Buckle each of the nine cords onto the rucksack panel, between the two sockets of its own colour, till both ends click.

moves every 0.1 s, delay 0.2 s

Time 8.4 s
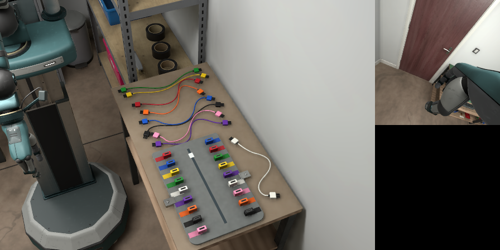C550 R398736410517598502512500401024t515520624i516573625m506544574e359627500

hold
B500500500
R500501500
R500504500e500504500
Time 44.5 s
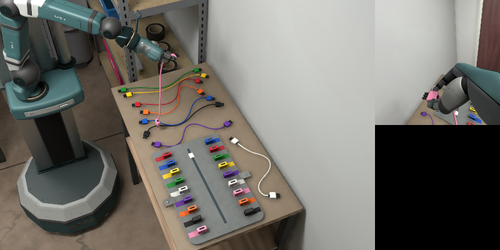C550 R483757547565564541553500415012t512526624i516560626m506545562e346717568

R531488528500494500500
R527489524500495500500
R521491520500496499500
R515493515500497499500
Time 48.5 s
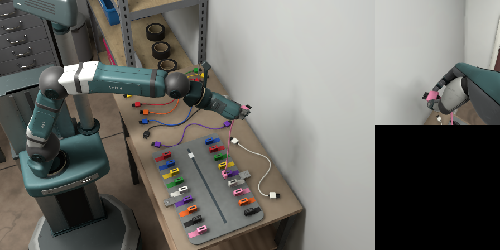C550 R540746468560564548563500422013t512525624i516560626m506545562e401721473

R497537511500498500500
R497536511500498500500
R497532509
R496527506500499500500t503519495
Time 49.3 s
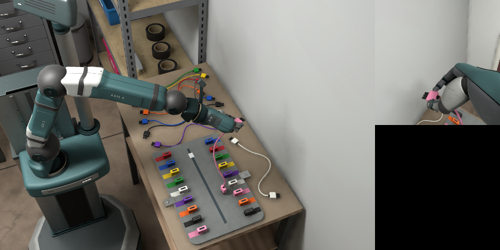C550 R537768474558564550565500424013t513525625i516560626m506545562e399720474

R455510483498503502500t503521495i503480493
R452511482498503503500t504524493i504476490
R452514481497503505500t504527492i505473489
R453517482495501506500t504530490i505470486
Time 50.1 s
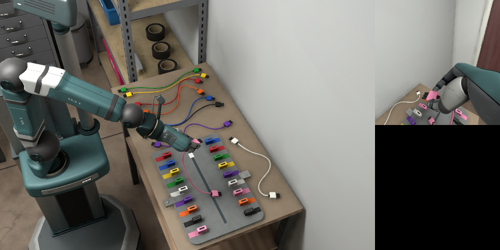C550 R500780460554574540561498421012t513526625i516560626m506545562e370715476

R477527491488491513500
R482526493489489511500
R488525495489488510500t506533488i506468484
R493525497489487508500t505525492i504474489m500500499
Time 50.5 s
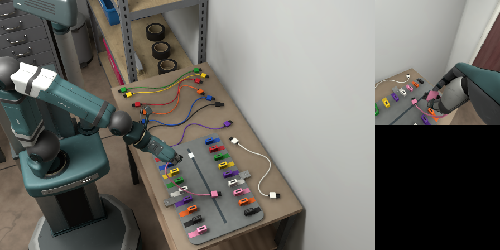C550 R486792455536588532569498428012t512526624i516560626m506545562e365715477

R498523499490487507500t505518495i503481493
R501522501490487506500
R504521502490486505500
R505521503490485505500i502481493m500500501
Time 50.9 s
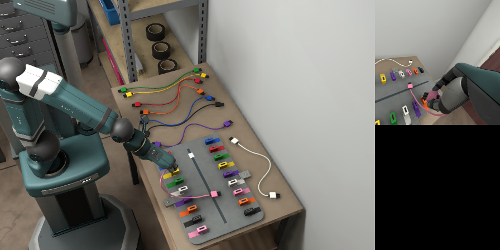C550 R482803454519596522582497442012t512526624i517560626m506545562e370715476

R505521503490485505500
R505521503490485504500
R506520501490485504500
R507520499490486504500
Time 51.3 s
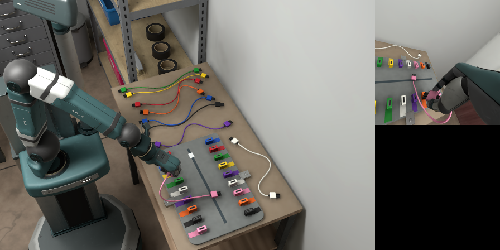C550 R483812454508599510593496462013t514525624i516560626m506545562e378716474

R508519497489486503500
R510518494489485502500
R514516489488486501500
R517514484488487500500t502520495i504480492
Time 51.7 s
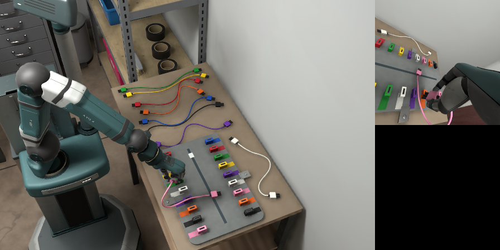C550 R486821453502600495599497484013t514525624i515560626m506545562e387717472

R519512479487488500500t502524493i504476490
R520510475486488499500t503527491i505473488
R522509473486488498500t505530490i502471486
R523510472485488499500t508532488i500468483
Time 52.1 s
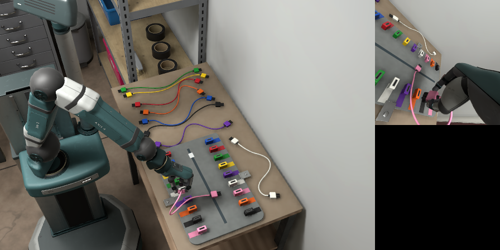C550 R493828446503597477600498505012t513525624i519560626m506545563e397720469

R522511472485489499500t510536486i506466482
R521513473486489499500
R518518477487491499500
R514523482490493499500
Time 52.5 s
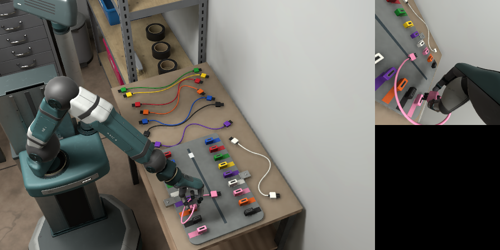C550 R503832433510590458597500523012t512526624i516559626m506545563e407725465

R508522490494496500500
R502518496t505534488i506469485
R499510499t504526492i504475490m500500499
R499504500t503519495i503483494
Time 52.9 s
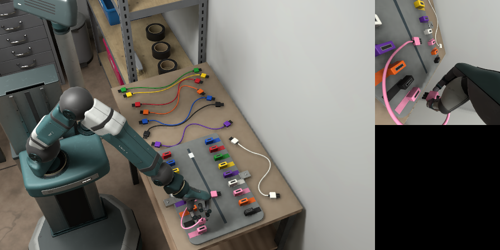C550 R510840425515583446594504533012t514525625i516559626m506545563e417731460

Ri502482493
hold
Rt504519495m500500501
hold
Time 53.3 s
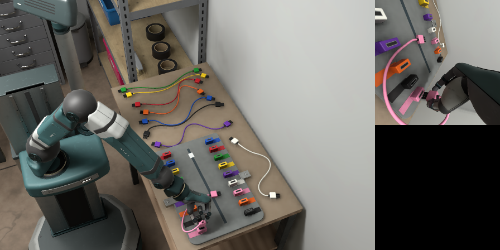C550 R510843425516583446594504533013t513525625i517560626m507545562e418732460

R500500501500500499500
hold
R500500500500501498500
R499500500500501498500
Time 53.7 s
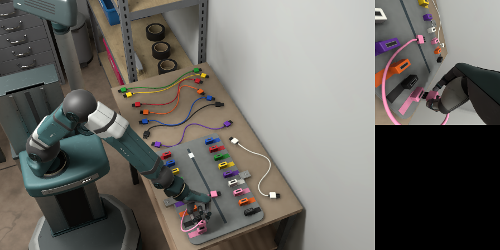C550 R510843425516583446594503533013t515525625i516560626m507545562e418732460

R499501501500501498500
R500500501500501498500
R500501501
R500502500500500499500
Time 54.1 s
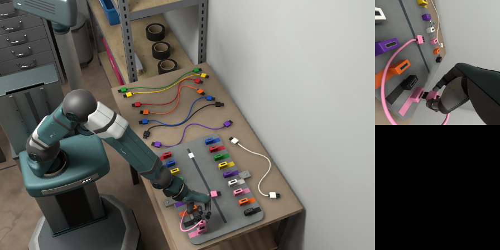C550 R510843425518582446595500532013t515525625i516560626m507545563e418732460

R500503500
R500503500
R499503500t502519495
R499503500
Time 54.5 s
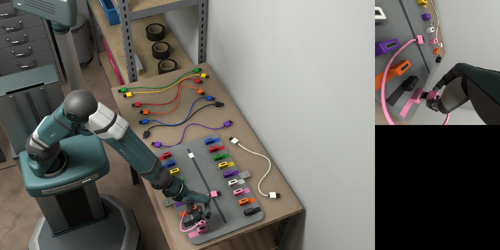C550 R510844425519582446595499532013t515525625i516560626m507545563e419732460

R500503500
R500503500500500499500
R500503500500501498500
R499504499
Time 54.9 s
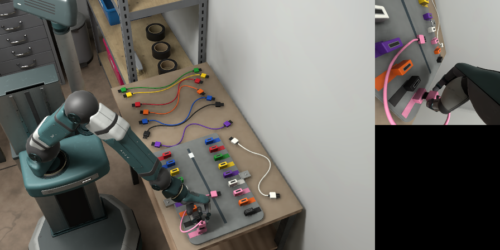C550 R510846426519582446595499532013t514525625i516560626m507545563e419733460

R500504499500500499500t503521494i503479492
R500503500t504525493i504476490
Rt505528491i505473488
Rt506531489i506470486
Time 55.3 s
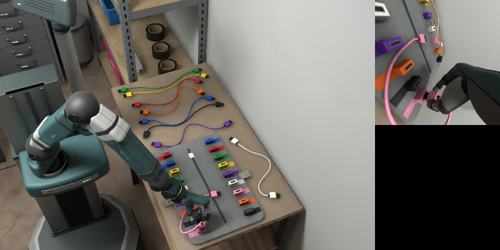C550 R510846425520581446595497531013t513525625i516560626m507545563e420734459

Rt506534487i506467483
R500503500t506536486i507466482
R500505500500500499500
R499507500500501498500i506465482
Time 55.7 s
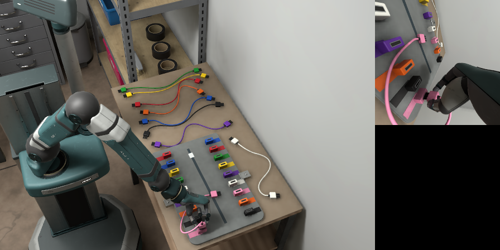C550 R510846425521581446595497531012t512526624i516560626m507545563e420734459

R499508499t509535487
R499510499500501499500
R500509499500501498500
R500511499500501498500
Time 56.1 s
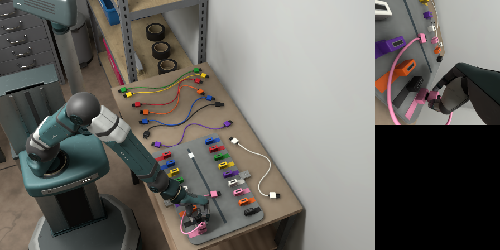C550 R510848425522581446595495530011t511526624i516560626m507545563e421734459

R500513499
R500515499501501499500t508531489i506469485
R500516499t507524493i504475490
R501514499500500500500t506519495i503480492
